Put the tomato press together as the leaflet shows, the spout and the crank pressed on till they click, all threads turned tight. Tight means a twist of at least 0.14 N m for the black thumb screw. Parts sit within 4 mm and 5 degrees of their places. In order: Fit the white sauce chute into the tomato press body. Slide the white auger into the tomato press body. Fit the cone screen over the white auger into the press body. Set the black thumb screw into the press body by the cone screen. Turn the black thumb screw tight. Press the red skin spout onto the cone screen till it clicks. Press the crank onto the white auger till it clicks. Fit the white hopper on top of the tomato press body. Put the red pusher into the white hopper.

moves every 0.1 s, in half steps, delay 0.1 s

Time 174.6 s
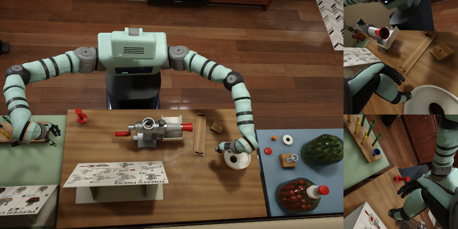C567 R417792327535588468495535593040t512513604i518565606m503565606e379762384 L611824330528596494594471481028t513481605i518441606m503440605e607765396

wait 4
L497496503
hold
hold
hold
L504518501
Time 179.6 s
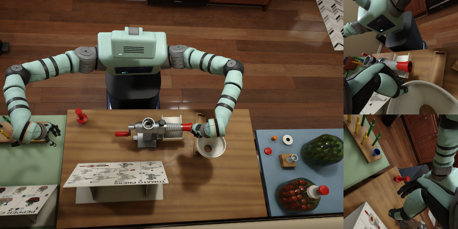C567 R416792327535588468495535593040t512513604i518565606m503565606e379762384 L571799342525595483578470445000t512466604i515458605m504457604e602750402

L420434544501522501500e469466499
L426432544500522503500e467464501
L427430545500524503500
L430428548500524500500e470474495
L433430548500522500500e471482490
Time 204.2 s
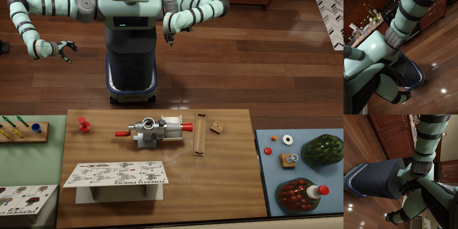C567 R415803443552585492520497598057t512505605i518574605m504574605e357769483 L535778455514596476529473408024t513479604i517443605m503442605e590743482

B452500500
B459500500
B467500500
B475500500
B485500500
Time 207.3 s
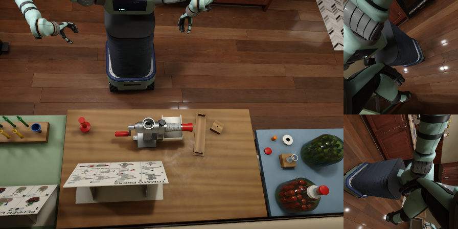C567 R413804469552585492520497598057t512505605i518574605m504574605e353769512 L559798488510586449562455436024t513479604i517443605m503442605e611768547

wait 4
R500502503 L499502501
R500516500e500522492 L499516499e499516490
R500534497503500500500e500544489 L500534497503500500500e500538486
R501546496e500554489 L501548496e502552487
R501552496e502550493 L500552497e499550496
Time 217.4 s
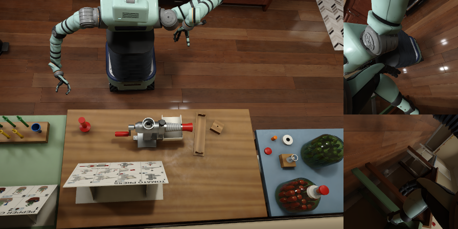C567 R363957464482516403598507483057t513505605i517574605m504574605e367880535 L559823488510586449562454436081t513511603i518411604m503411605e605793551

L465506478504502524500e511502465
L441510462506500541500e515504447
L418508449512494558500e521516430
R500498503 L401502440518484574500e523528417
L398494432529472585500e523544414
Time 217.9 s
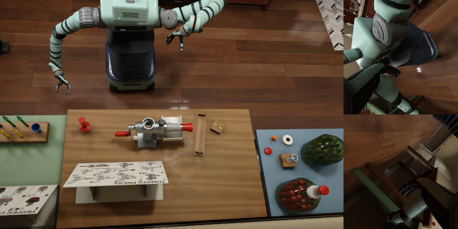C567 R363957464482516403598507483057t513505605i517574605m504574605e367880534 L545825480485588454572478434081t513511603i518411604m503411605e608794540

L410484423541460589500
L430482415548452584500
R500496500 L452486413552450575500e512566441
L476496420550454560500e507566452
L491502436540464545500
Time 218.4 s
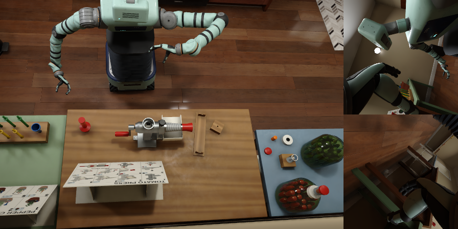C567 R363957464482516403598507483057t513505605i517574605m504574605e367880535 L521822456434569471575563480081t513511603i517411604m503410605e614812517

L498504460525478526500
L500502486510490510500
L500498500503496503500
hold
hold
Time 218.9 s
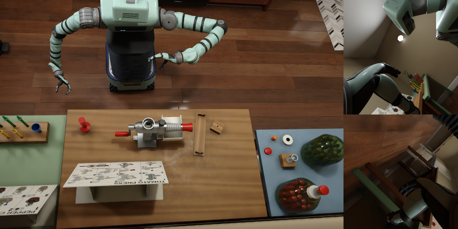C567 R363957464482516403598507483057t513505605i517574605m504574605e367880535 L520823449427562472564576501081t513511603i517411604m503411605e614816515

hold
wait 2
L500496503500500503500
L498490507501502507500
L498482513504506513500
L497472517507510521500e502508493
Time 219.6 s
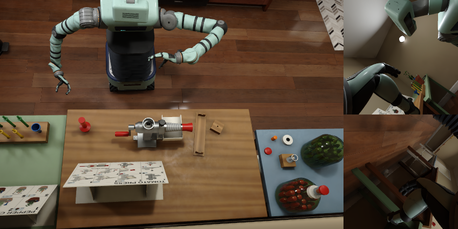C567 R363957464482516403598507483057t513505605i517574605m504574605e367880535 L520822449424560473561579501081t513511603i517411604m503410605e614817515

L497462517508510528500e502506493
L500452517509510536500e501510496
L505442514510510545500e502516493
L517430506512506553500e499518490
L531422495513502562500e502520493
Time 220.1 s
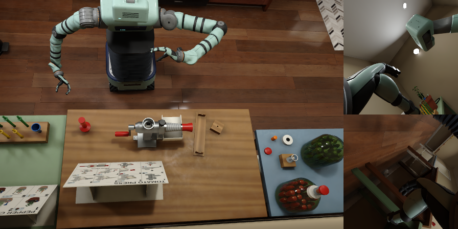C567 R363957464482516403598507483057t513505605i517574605m504574605e367880534 L520808453406532485532595505081t513511603i517411604m503410605e614818515

L546418481514494570500e502522493
L564422463517484572500e500524492
L585434447521476574500e499524490
L603452431528466576500e500526494
L616478419535456574500e501526496
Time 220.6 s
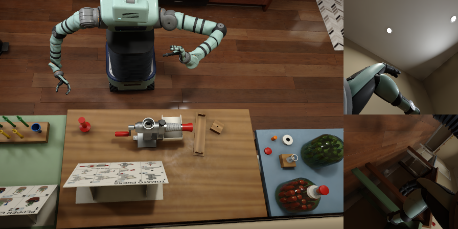C567 R363957464482516403598507483057t513505605i517574605m504574605e367880535 L537787443408472472466592520081t513511603i517410604m503410605e614822514

L623508412543450567500
L623542412553448560500
L618570420560448554500
L607596433564452547500e500524497
L592612448567458538500e499526496
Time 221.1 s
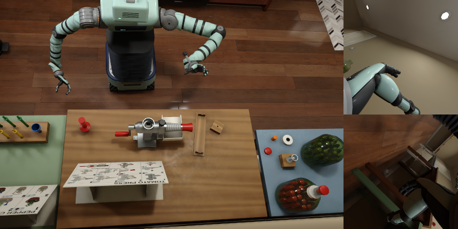C567 R363957464482516403598507483057t513505605i517574605m504574605e367880534 L572796418457458420414545522081t513511603i517410604m503410605e614826514

L576620463569464534500e500522497
L557620478566472528500e499518496
L538612494560478522500e499516496
L525596503553484518500e499514496
L514576509544490514500e500512497
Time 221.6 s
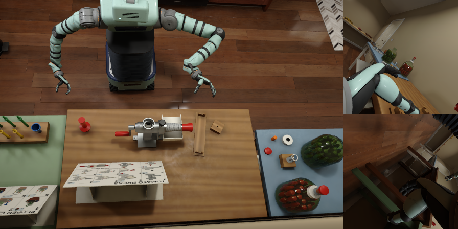C567 R363957464482516403598507483057t513505605i517574605m504574605e367880534 L589831410488506401401509512081t513511603i517410604m503410605e615831514

L508554509532494511500e500510497
L504530507520498506500
L503510506
L501500504503500500500
hold
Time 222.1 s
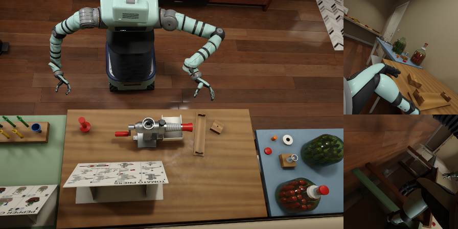C567 R363957464482516403598507483057t513505605i517574605m504574605e367880535 L591842411490526404400500510081t513511603i518410604m503410605e615832515

hold
hold
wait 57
L499504484t500494501i500505501m500502500
L498512466t500491501i500510501m500508500
L498516458500498500500i500513501m500512500
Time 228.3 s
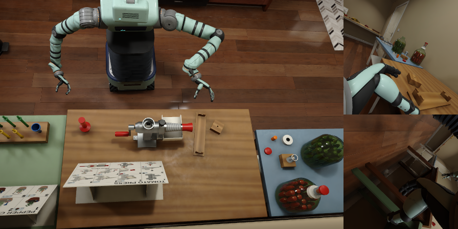C567 R363957464482516403598507483057t513505605i517574605m504574605e367880535 L591843409491526404400500510081t513508604i517413605m503411605e614833513

L498516458t500494500i500506500m500511500
L495516460t500494500i500504500m500505500
L495514463t500496500m500501500
L498510472t500490501i500508500m500503500
L500504483t500499500i500501500m500502500
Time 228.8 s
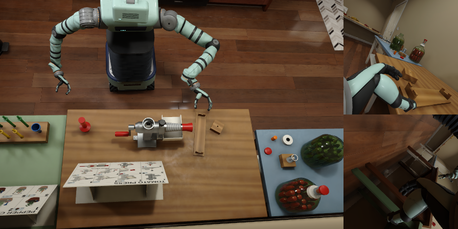C567 R363957464482516403598507483057t513505605i517574605m504574605e367880535 L590848397491526404400500509062t513498604i517424605m503423605e609844503

L500500492
L500498497
hold
hold
L499500496
L499502487
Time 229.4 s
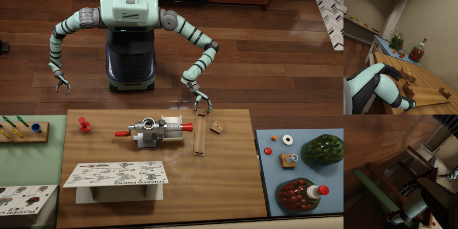C567 R363957464482516403598507483057t513505605i517574605m504574605e367880535 L590849395491526404400500509060t513497604i517425605m503424605e608846501

L499502484
L497500486
L497500486
L497500489
L500500494
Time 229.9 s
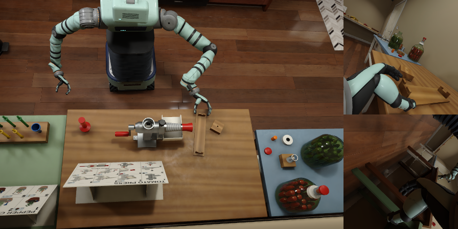C567 R363957464482516403598507483057t513505605i517574605m504574605e367880535 L589850390491526404400500509060t513497604i517425605m503424605e606848498

hold
hold
Lt500496500i500503500m500503500
Lt500494500i500505500m500505500
Lm500505500
Lt500495500i500505500m500505500
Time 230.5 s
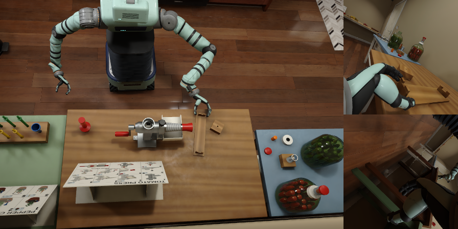C567 R363957464482516403598507483057t513505605i517574605m504574605e367880535 L589851389491526404400500509052t513493604i517429605m503428605e605849497

Lt500495500i500505500m500505500
Lt500495500i500505500m500505500
Lt500496500i500505500m500505500
Lt500496500i500505500m500505500
Lt500496500i500505500m500505500
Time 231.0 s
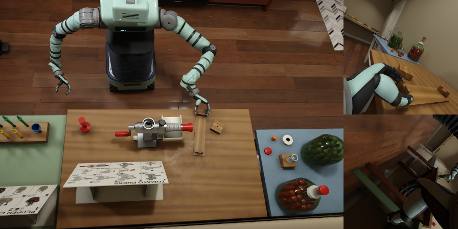C567 R363957464482516403598507483057t513505605i517574605m504574605e367880535 L589851389491526404400500509040t513487604i517435605m503435605e605849497

Lt500501500i500505500m500505500
Lt500489499i500506499m500503499
Lt503467490i500519495m500509497
Lt506449475i499530487m500515494
Lt507448470i499534484m501519493
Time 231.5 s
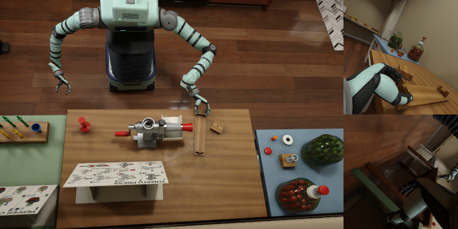C567 R363957464482516403598507483057t513505605i517574605m504574605e367880535 L589851389491526404400500509033t513484604i518439605m503437605e605849497

Lt507457471i498531483m501520492
Lt505480487i498520490m500511497
Lt504490496i498515494m500509499
Lt504493498i499511497m500506500
Lt504495499i499509498m501505500
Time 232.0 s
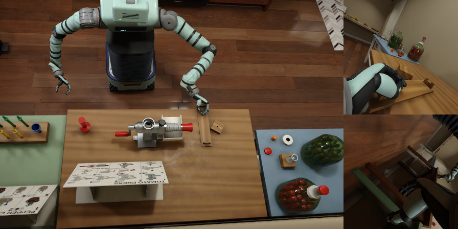C567 R363957464482516403598507483057t513505605i517574605m504574605e367880535 L589851389491526404400500509000t512453595i518459601m503454602e605849497

Lt503497499i499506498m501503499
Lt501498499i500503498m500501499
Lt500500499i500501498m500499499
Lt500501499i500500498m500499499
Lt500502500i500499499m500498499
Lt500503501m500497500
Lt500514505i500493501m500492501
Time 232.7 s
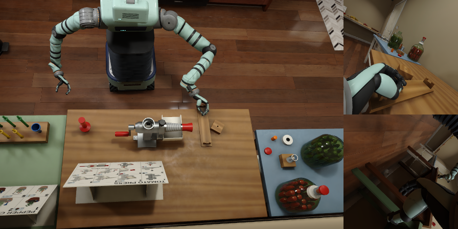C567 R363957464482516403598507483057t513505605i517574605m504574605e367880535 L589851389491526404400500509000t512453594i518455601m503453602e605849497

Lt500530509i501484503m500483502
Lt502542509i501477504m500476503
Lt501533506i500475503m501479502
Lt501524502i499477501m501481501
Li499486500m501489500
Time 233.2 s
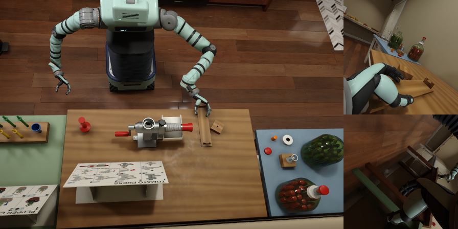C567 R363957464482516403598507483057t513505605i517574605m504574605e367880535 L589851389491526404400500509051t512492605i519430606m503428605e605849497

hold
hold
Lt500501500
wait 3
L500478506
L500460508t500499500i500502500m500503500
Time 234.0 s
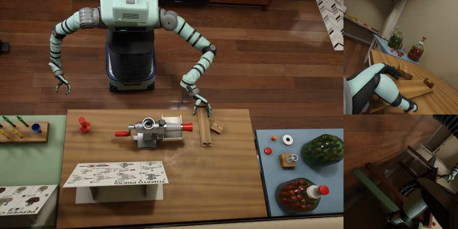C567 R363957464482516403598507483057t513505605i517574605m504574605e367880535 L589850389491526404400500509070t512502605i518420606m504419605e605849497

L500456517t500493500i500508500m500509500
L502462526499500499500t500489500i500511500m500512500
L503474538497500491500t500490500i500511500m500512500e518474524
L503484547498500483500t500490500i500511500m500511500
L502490542496502473500t500491500i500504500m500505500
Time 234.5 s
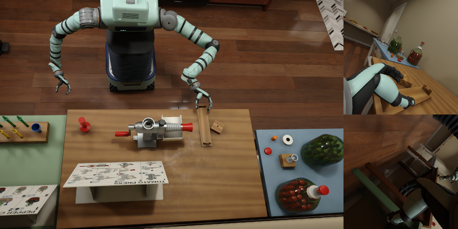C567 R363957464482516403598507483057t513505605i517574605m504574605e367880535 L589842396493525404401505509048t513492605i518431606m504432605e609842500

L502492534495502466500t500498500i500505500m500504500
L502494528495502463500t500497500
L501496527495502463500
L501496527494502465500t501486497i499509498m500505499
L501498527494502465500t500497499i500502499m500501500
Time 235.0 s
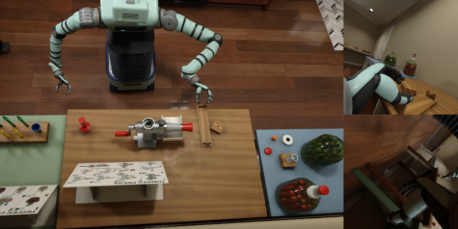C567 R363957464482516403598507483057t513505605i517574605m504574605e367880535 L590840406499522402409540510032t513483605i518439605m504438605e613837509

L499498528495502463500t500501500i500498500m500499500
L499498528494500462500
L501500527494500462500
L502502528495502463500t500501500
L501504527494502465500
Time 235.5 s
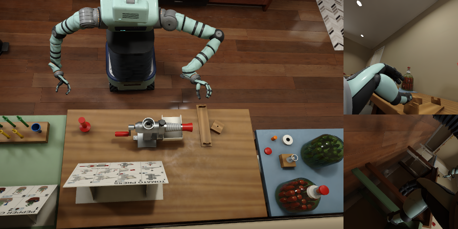C567 R363957464482516403598507483057t513505605i517574605m504574605e367880535 L590841412505517402427568508034t513484605i518437605m504437605e614835514

L501504527494502465500
L499508525495502463500
L498512524495502463500
L500516520495502463500
L501518516495502463500
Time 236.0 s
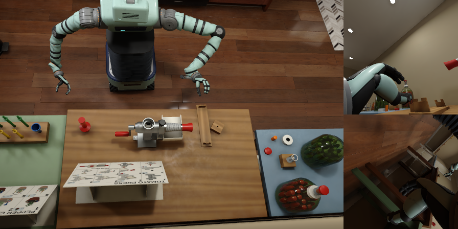C567 R363957464482516403598507483057t513505605i517574605m504574605e367880535 L590844419508509401459591505034t513484604i518437605m504437605e616833520

L500522508494502465500
L500524503492502463500
L501522496495500463500e496520493
L502520490495500466500
L502522482496502476500
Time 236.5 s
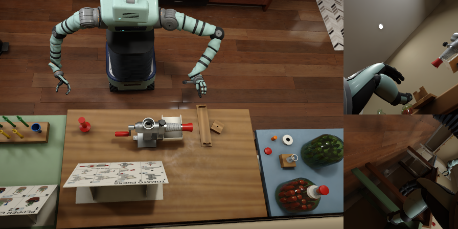C567 R363957464482516403598507483057t513505605i517574605m504574605e367880534 L590850419509502400490599501034t513484604i518437605m504437605e615836520

L503526477499502484500
L502520479
L502510482
L502504490
L500500497
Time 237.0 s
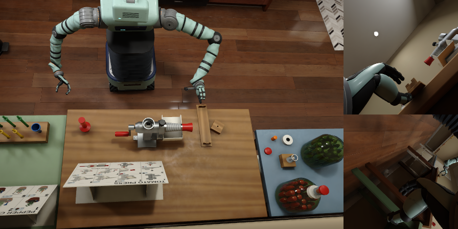C567 R363957464482516403598507483057t513505605i517574605m504574605e367880534 L591856413508500400500600500034t513484604i518437605m504437605e613844516

L500498500
hold
hold
L497498491t500495500i500505500m500505500
L498498480
L498498477500498500500t500498500i500502500m500502500
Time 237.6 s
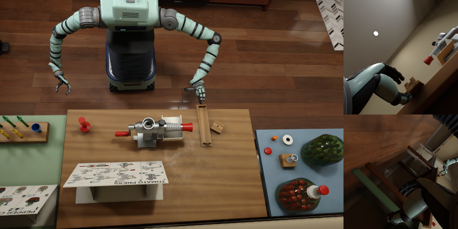C567 R363957464482516403598507483057t513505605i517574605m504574605e367880534 L591856411508500400500600500030t513482604i518439605m504439605e613846515

L496498479t501490498i500506499m500503499
L498498483t500499500i500501500m500501500
L499498487t501489497i500508498m500504499
L499496490t499503501i500499501m500500501
L502496493
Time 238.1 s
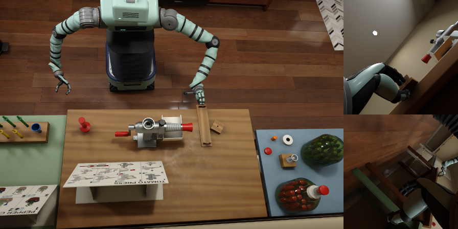C567 R363957464482516403598507483057t513505605i517574605m504574605e367880534 L590857406509500400500600500019t513476604i518444605m504443605e611848512

L501496496i500496501
Li500497500
hold
Lt500497500i500504500m500503500
Lt500494500i500505500m500506500
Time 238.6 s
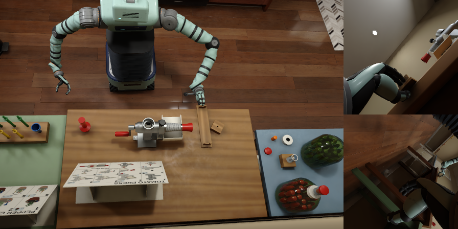C567 R363957464482516403598507483057t513505605i517574605m504574605e367880534 L590857405509500400500600500024t512478605i518442605m504443606e611849511

Li500505500
Lt500495500i500506500m500506500
Lt500495500i500506500m500506500
Lt500495500i500506500m500506500
Lt500495500i500506500m500506500
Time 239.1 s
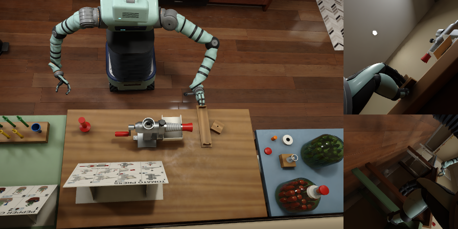C567 R363957464482516403598507483057t513505605i517574605m504574605e367880534 L590857405509500400500600500009t513472605i518450606m504450606e611849511

Lt500500499i500505500m500501499
Lt502486495i499510496m500506497
Lt504472486i498518490m500510494
Lt506463478i498524485m500514492
L500498503
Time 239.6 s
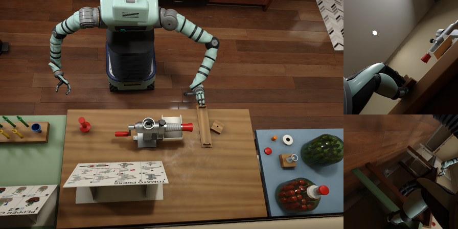C567 R363957464482516403598507483057t513505605i517574605m504574605e367880534 L590856405509500400500600500003t513469604i518454606m504453606e611849511

Li497524486
hold
hold
L500492503
L500488503
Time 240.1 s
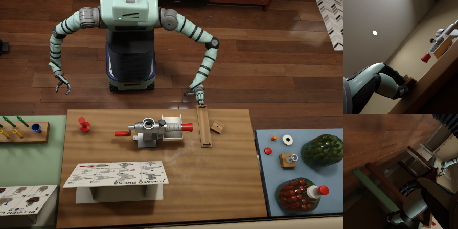C567 R363957464482516403598507483057t513505605i517574605m504574605e367880534 L590857405509500400500600500002t513468604i518454605m507454605e611849511

L500484503
L500484503
L501486501
L501488501
L500490503
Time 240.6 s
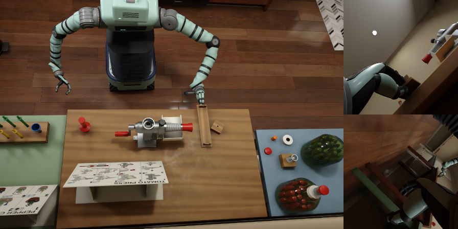C567 R363957464482516403598507483057t513505605i517574605m504574605e367880534 L590854405509500400500600500001t513468604i518454605m507454605e611847511

L499492501
L499494501
Lm497514492
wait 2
L500486503t507459470i497529481m498517490
L500476503t508458468i497530480m498518489
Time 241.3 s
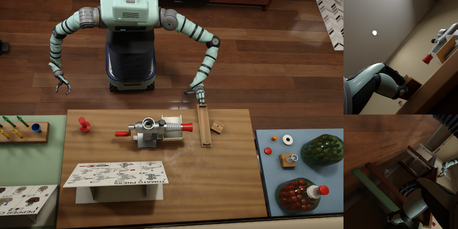C567 R363957464482516403598507483057t513505605i517574605m504574605e367880534 L590853405509500400500600500001t513468604i518454605m506453605e612846511

L500472503t508458467m499518489
L500472503
L499476501
L501480501
L501486501497500500500t508459469i497531479
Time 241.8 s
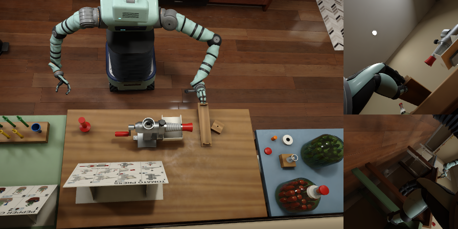C567 R363957464482516403598507483057t513505605i517574605m504574605e367880534 L590847405509500400500600500001t513467603i518453605m503453605e613842512

L500490503
hold
hold
hold
L500508506
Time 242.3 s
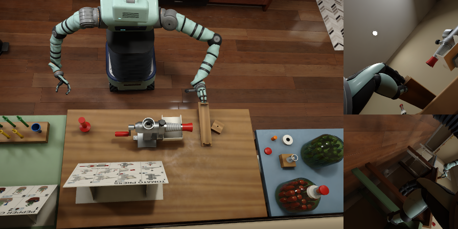C567 R363957464482516403598507483057t513505605i517574605m504574605e367880534 L590845405509500400500600500001t513467603i518453605m503453605e613842512

L500520508e497510494
L500524508
L500524508
L498524510
L498522510
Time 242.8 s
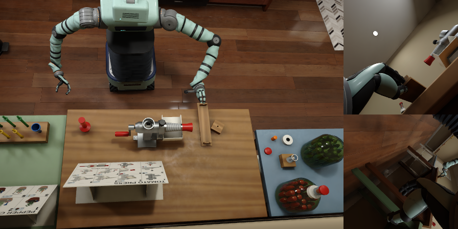C567 R363957464482516403598507483057t513505605i517574605m504574605e367880535 L590852407509499400500600499001t513467603i518453605m503453605e612844512

L500516506
L500510503
L500508503
L500506503t506466479i498525485m501514492
Lt502487495i499509496m500505498
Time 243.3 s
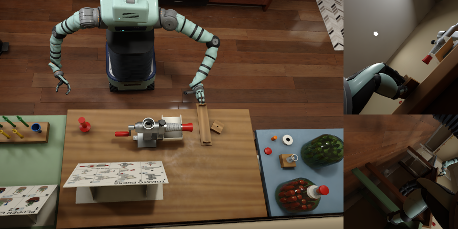C567 R363957464482516403598507483057t513505605i517574605m504574605e367880535 L590856407509499400500600499001t513467603i518454605m503453605e612848512

Lt500501500i500499500m500499500
Li500498500
Lt500501499i500498500m500498500
Lt500501499i500498500m500498500
Lt500505500i500495500m500494500
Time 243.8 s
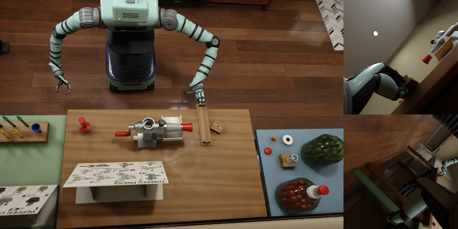C567 R363957464482516403598507483057t513505605i517574605m504574605e367880535 L590857408509499400500600499007t512471604i518451605m503451606e612848512

Lt500511501i500490500m500489500
Lt500515501i500485500m500485500
Lt500517501i500483500m500483500
Lt500514500i500486500m500487500
hold
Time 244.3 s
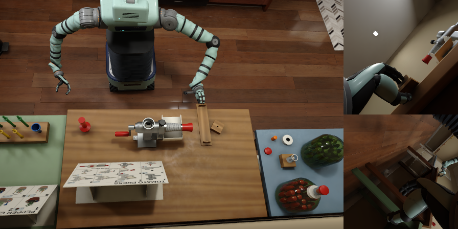C567 R363957464482516403598507483057t513505605i517574605m504574605e367880535 L590857408509499400500600499044t512489605i518432606m503431606e612848512

hold
hold
hold
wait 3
L500490500508500500500
L500484500516500502500
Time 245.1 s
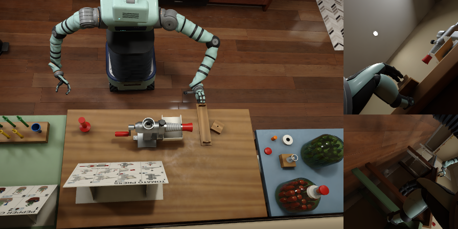C567 R363957464482516403598507483057t513505605i517574605m504574605e367880535 L590857408509499400500600499052t512493604i518428606m503428606e612848512

L500482503518502502500
L499482501518502502500
L499484499514500500500
L500488497510500502500
L502492493
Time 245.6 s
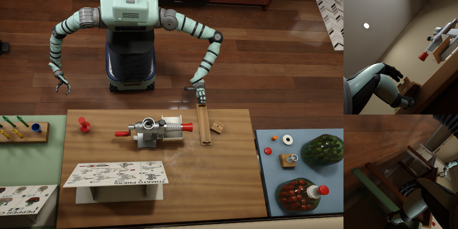C567 R363957464482516403598507483057t513505605i517574605m504574605e367880535 L590853407508516402499599516052t512493604i518428606m503428606e614838514

L502494490501500499500
L502496493
L501496496
hold
L499498501
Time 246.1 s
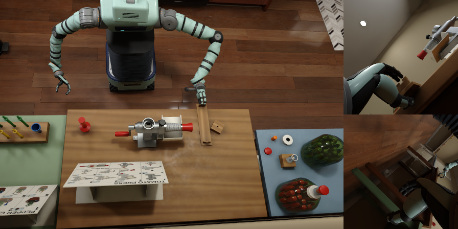C567 R363957464482516403598507483057t513505605i517574605m504574605e367880535 L590853405508517402499598517052t512493604i518428606m503428606e614838513

L499498501
hold
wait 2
L500496500t500496500i500502500m500503500
Lt500494500i500504500m500505500
Li500504500m500505500
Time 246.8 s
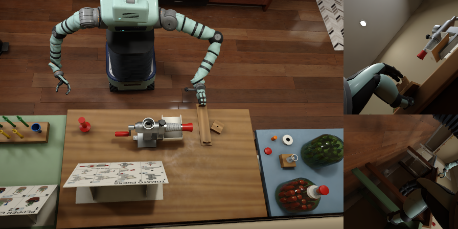C567 R363957464482516403598507483057t513505605i517574605m504574605e367880535 L590853404508517402499598517050t512491604i518429606m503430606e614839513

Lt500495500i500505500m500506500
Lt500496500i500505500m500506500
Lt500496500i500505500m500506500
Lt500496500i500506500m500506500
Lt500496500i500506500m500506500
